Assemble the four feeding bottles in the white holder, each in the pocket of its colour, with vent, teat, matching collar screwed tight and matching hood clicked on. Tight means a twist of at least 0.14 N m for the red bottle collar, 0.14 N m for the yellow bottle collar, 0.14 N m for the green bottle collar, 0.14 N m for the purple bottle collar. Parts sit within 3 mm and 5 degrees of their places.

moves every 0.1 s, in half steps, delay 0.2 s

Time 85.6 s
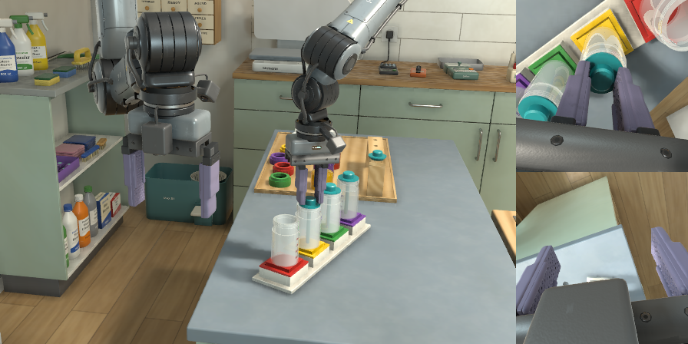C521 R474584440500600500405500531094e443561519 L529619531500600500403500478038e574510573

hold
L502474504e512480500
L508452513500500500504e525464507
L526460543
L542480577
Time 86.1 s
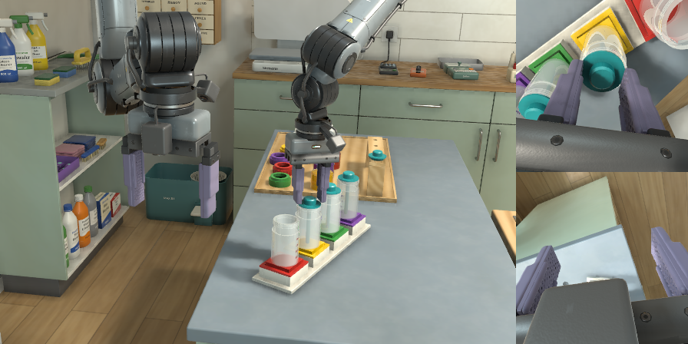C521 R474584440500600500405500531094e443561519 L529615532500600500403500478038e577506574

L550494594
L552498594
L550500592
L551502596
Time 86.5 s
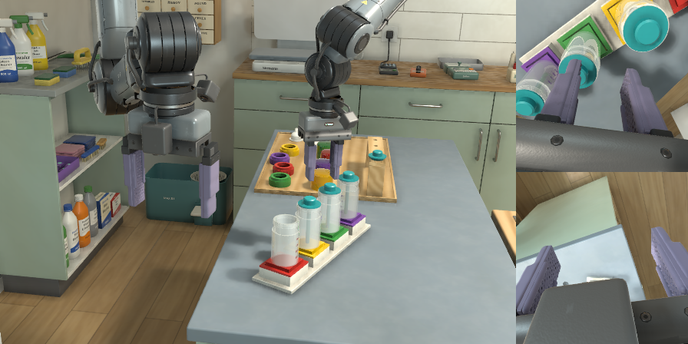C521 R474584440500600500405500531094e443561519 L538611549500600500403500478042e589503590

L553500596e537476598
L552500594e528484611
L550500592e519496633
L549502597e505502645
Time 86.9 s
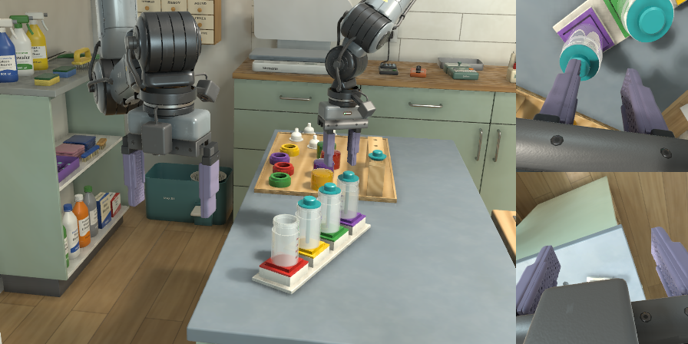C521 R474584440500600500405500531094e443560519 L550611570500600500403500478042e597499613

L552502594e496490638
L552502594e487480633
L552500594e472480631
L551500596
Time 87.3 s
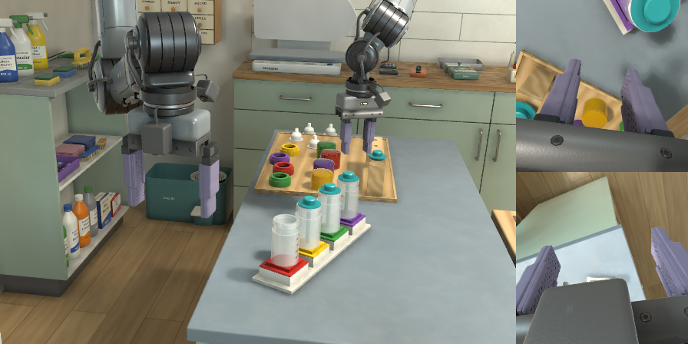C521 R474584440500600500405500531094e443561519 L561611591500600500403500478042e596497644

L550502594
L549500586e454476599
L539500572
L527500555
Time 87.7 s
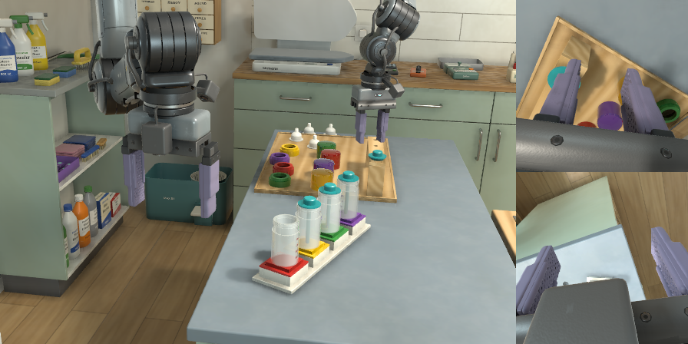C521 R474584440500600500405500531094e443561519 L573611612500600500403500478042e587491669

L515500526
hold
hold
hold
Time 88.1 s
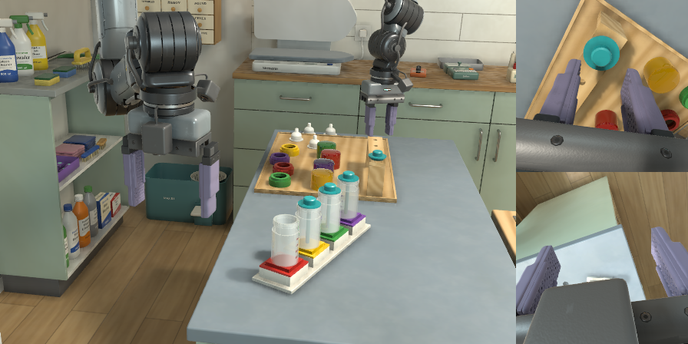C521 R474584440500600500405500531094e443561519 L578611622500600500403500478042e583489675

L502516500
L502532500
L500540498
L500542500
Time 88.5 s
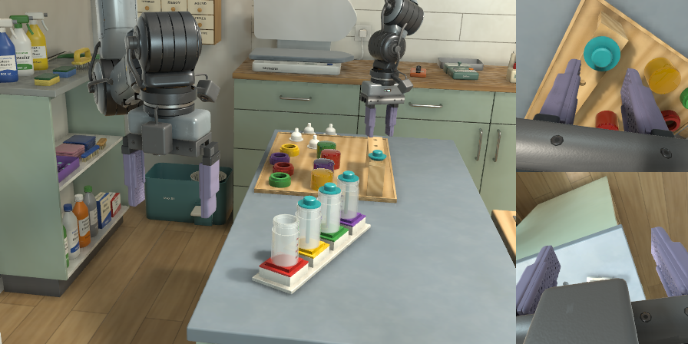C521 R474584440500600500405500531094e443561519 L578614622500600500403500478042e584491673

L500538500
L500530500
L500516500
hold
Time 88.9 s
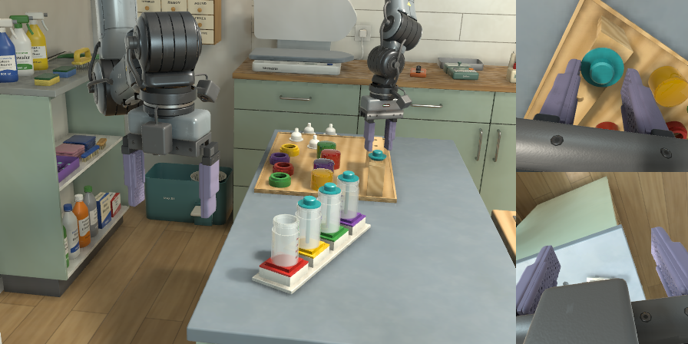C521 R474584440500600500405500531094e443561519 L578622621500600500403500478042e586495669

hold
L500500500500500500474
hold
hold
hold
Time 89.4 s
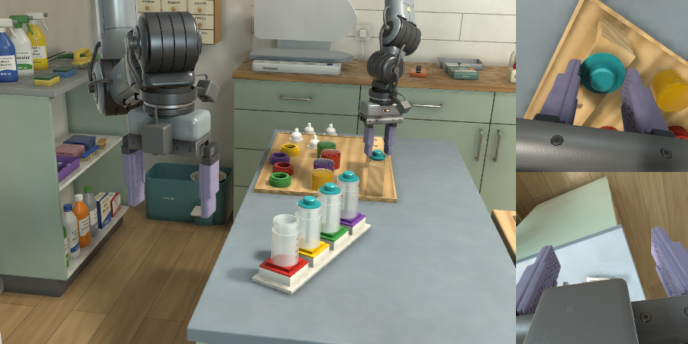C521 R474584440500600500405500531094e443561519 L578624621500600500403500478042e586495669

hold
hold
hold
hold
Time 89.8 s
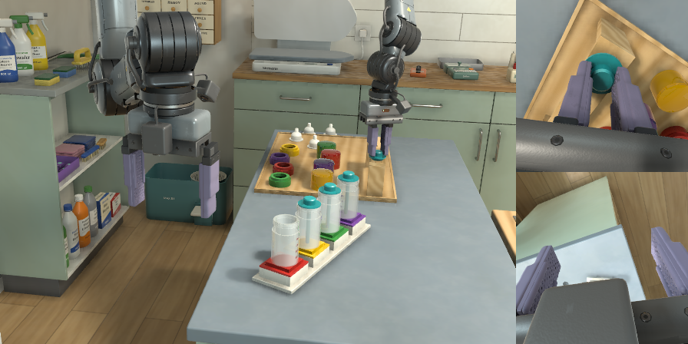C521 R474584440500600500405500531094e443561519 L578624621500600500403500478022e586495669

L500476500500500500493
L500448500500500500504
L502426502
L502410500
L499400496
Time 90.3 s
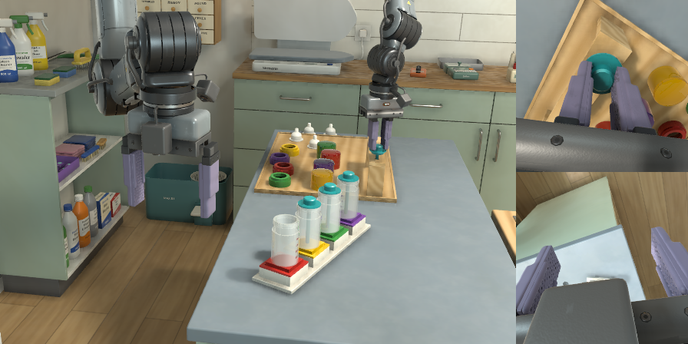C521 R474584440500600500405500531094e443561519 L578616621500600500403500478022e584490674

L494404489
L485424462
L473444431e540500448
L466462412e560508418
